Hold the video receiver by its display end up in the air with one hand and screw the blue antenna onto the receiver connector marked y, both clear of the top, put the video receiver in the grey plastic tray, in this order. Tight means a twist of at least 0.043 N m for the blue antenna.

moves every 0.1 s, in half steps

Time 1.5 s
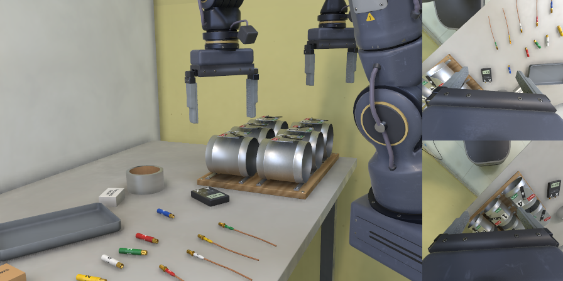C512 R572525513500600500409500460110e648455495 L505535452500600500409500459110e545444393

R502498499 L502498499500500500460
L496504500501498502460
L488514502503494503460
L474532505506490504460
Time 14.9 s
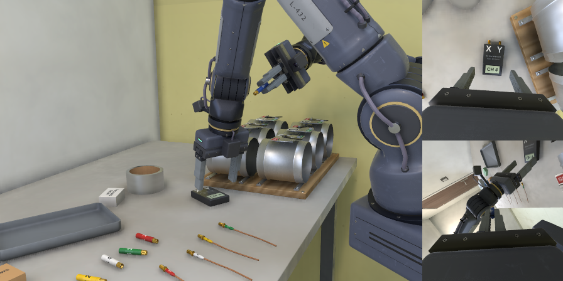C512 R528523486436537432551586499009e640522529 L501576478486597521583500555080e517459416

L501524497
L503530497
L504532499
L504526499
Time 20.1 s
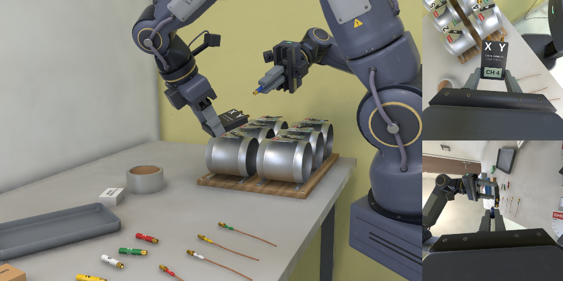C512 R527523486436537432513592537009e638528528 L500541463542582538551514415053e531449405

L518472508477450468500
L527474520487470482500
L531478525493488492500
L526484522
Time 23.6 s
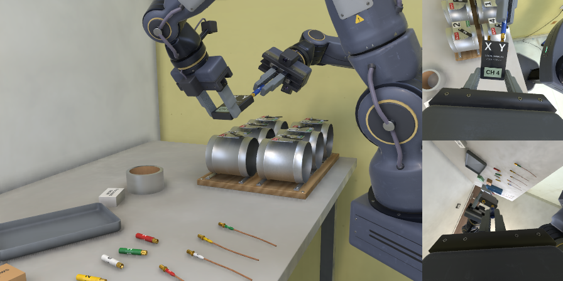C512 R525524484436537432577541451009e640516529 L507535469545580540572494431053e534447404

R503500497434540427500
R503500497448530442500e505472496
R504500499468518465500
R502500499475514473500
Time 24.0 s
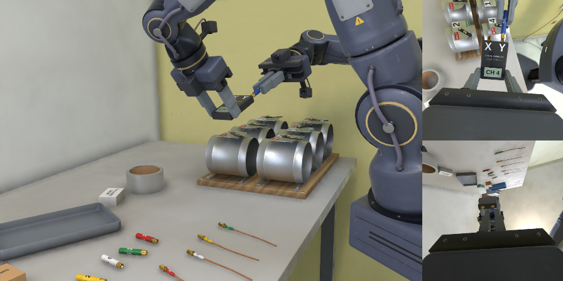C512 R525524484436536432570492429009e641510528 L507535469545580539572494430053e534448404

R503498497478514474500
R503498497478514474500
R503500497474514471500
R504500499457524454500
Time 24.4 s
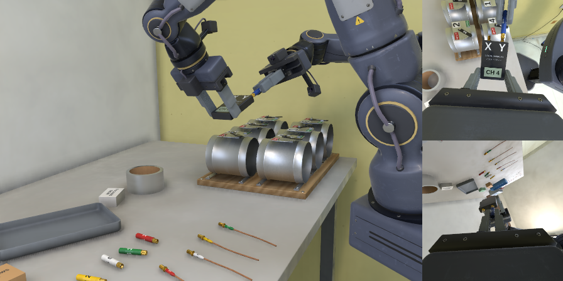C512 R525524484436536432557463426009e641506527 L507535469545580539571494430053e534448404

R504500499443532438500
R503498497452528445500
R503498497467518463500
R503500497475514473500
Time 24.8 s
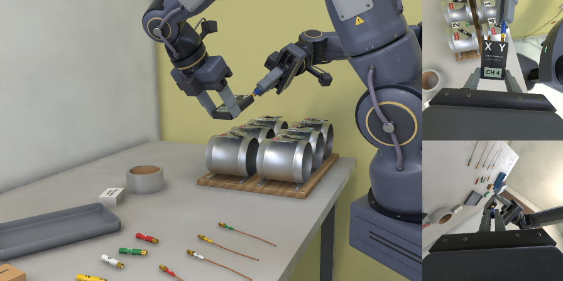C512 R525524484436536432524426438009e641499526 L507535469545580539571494430053e534448404

R504500499478512476500
R504498499478512474500e497494497
R503498497474514471500
R503498497457524454500
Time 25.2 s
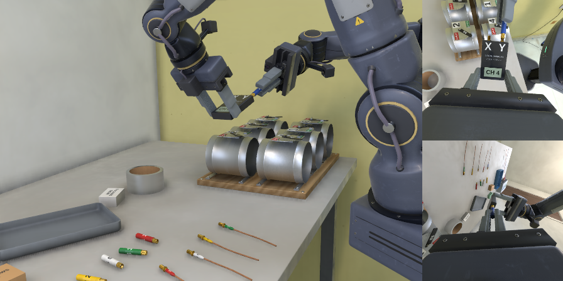C512 R525524484436537432500412453009e641497525 L507535469545580539571494430053e534448404

R503500497439534435500
R503498497431540425500
R503498497431540423500
R503498497429540424500
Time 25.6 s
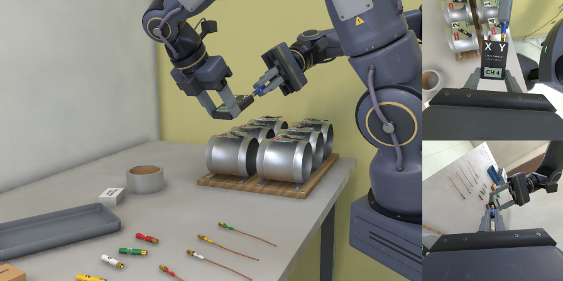C512 R525524484436537432444418509009e640489521 L507535469545580539571494430053e534448404

R504498499430540426500
R504498499431540425500
R503498497431540423500
R503498497429542424500e489474481
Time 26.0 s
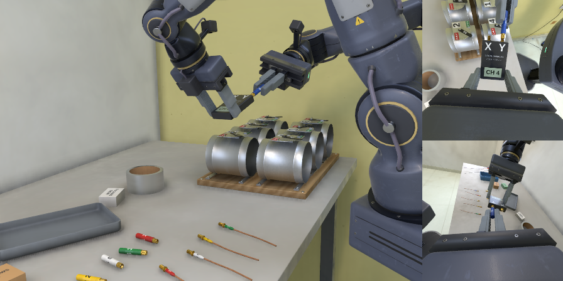C512 R525524484436537432423477560009e638481516 L507535469545580540571494430053e534448404

R504498499435538430510
R504498499460524455500
hold
hold
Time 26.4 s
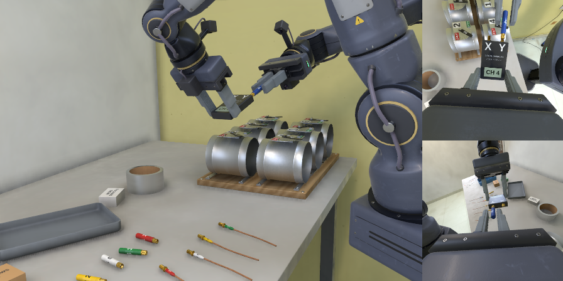C512 R525524484436537433432514572019e637477513 L507535469545580540572494431053e534448404

R503498501505496507500
R502498499526484531500
R502500499551470556500
R504500499564462568500
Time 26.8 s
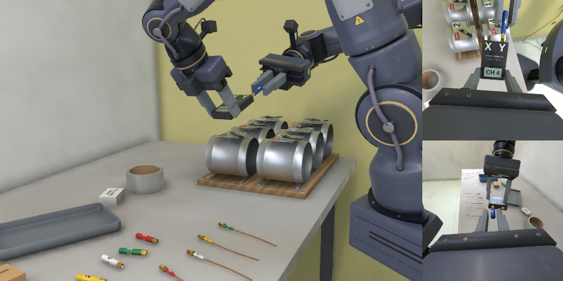C512 R525524484436537432423475559019e637480515 L507535469545580540572494431053e534448404

R504498499565462572500
R502498499565462572500
R502498499567462571500e509538524
R504498499565462570500
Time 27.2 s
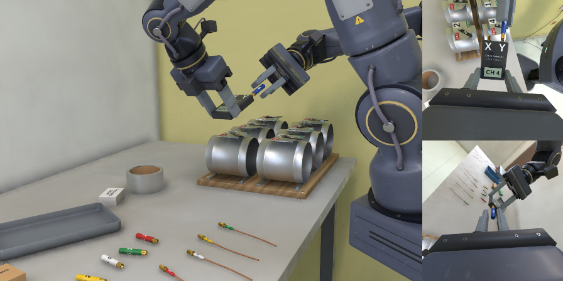C512 R525524484436537433442419511019e639486520 L507535469545580540572494431053e534448404

R504498499565460572500
R502498499565462570500
R502498499565462570500
R504498499565460572500
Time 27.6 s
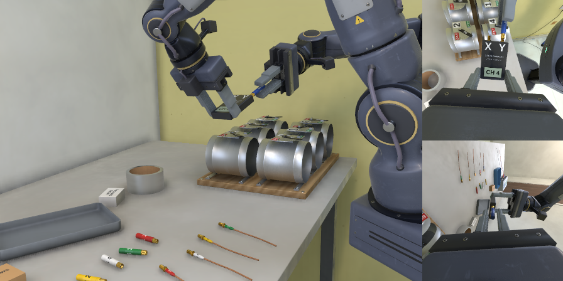C512 R525524484436537432494410457019e641494524 L507535469545580540572494431053e534448404

R504498499568460573500
R504498499567462571500
R504498499565462572500
R502500499565460572500
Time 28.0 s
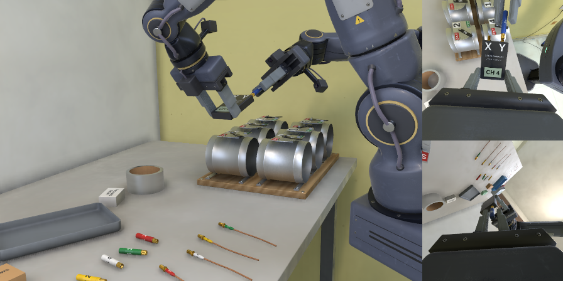C512 R525524484436537432551453428019e641503526 L507535469545580540572494431053e534448404

R502500499565462570500e497548510
R501498497565462572500
R504498499565462570500
R504498499565462572500
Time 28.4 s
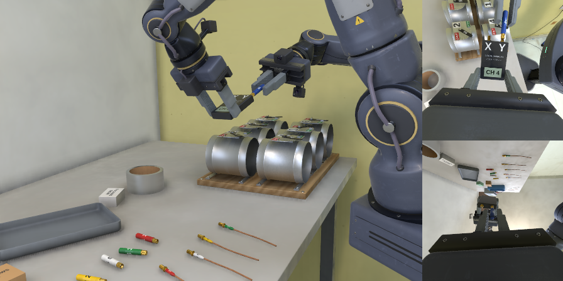C512 R525524484436537432577523440019e640512528 L507535469545580540572494431053e534448404

R504498499561464567500
R501498497549472552500
R502498499532482533500
R504498499522486526500
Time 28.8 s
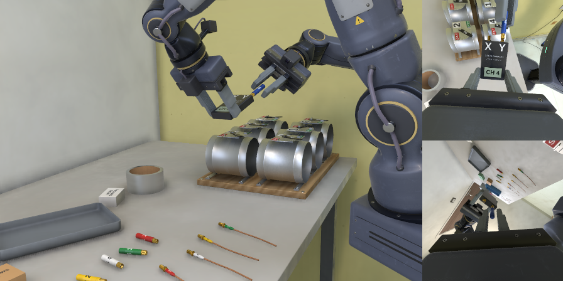C512 R525524484437537432570564469019e639518528 L507535469545580540572494431053e534448404

R504500499522488524500
R502498499522488524500e496520500
R502498499524486525500
R502498499540476543500
